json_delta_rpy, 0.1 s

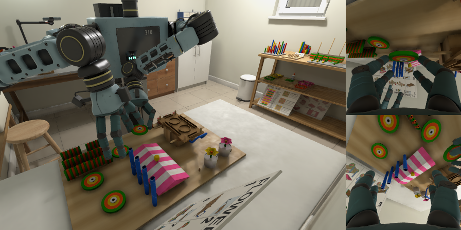R 472 -245 160, 18 19 -97, -70 72 1, 112, tips 19 -66 131, 19 66 131, -19 66 131, -19 -66 131. L 350 -151 85, 70 -29 -66, 32 94 -7, 56, tips 18 36 131, 19 -36 131, -19 -30 130, -19 30 130. Base. Camera 829 -360 429, -69 51 -51, 59 80 0

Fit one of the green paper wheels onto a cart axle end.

{"left": {"position": {"x": 2.1, "y": 15.8, "z": 11.3}, "rotation": {"roll": -5.1, "pitch": 5.2, "yaw": 3.3}, "grip": 0.37}}
